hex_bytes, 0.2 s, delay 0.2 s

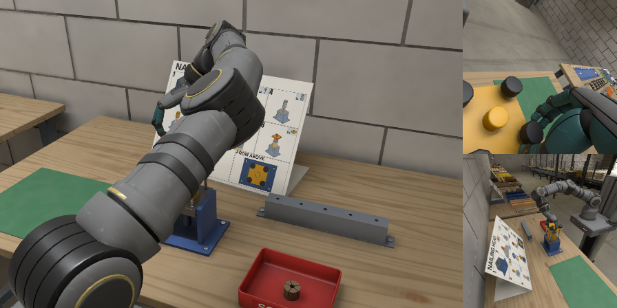R -115 383 807, 0 100 1, -100 0 -7, 31, tips 13 17 105, 20 61 106, 5 61 106. Base. Camera 605, 0 47 88, 100 0 0

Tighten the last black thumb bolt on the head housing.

7FA8037FE7F67FF7E79B7800800800800800800800800800800800800
